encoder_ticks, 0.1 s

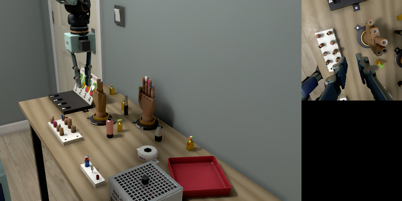R joints -59 42 -25 83 19 59 119, 449 388 195, 1 0 -100, 100 2 1, 24. Torso joints 402. Base. Camera 65 -604 575, 53 75 -40, 82 -57 3
1377,2523,1769,2992,2259,2717,3406,24,402,0,0,2048

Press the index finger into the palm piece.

1344,2516,1779,3087,2268,2634,3417,24,402,0,0,2048
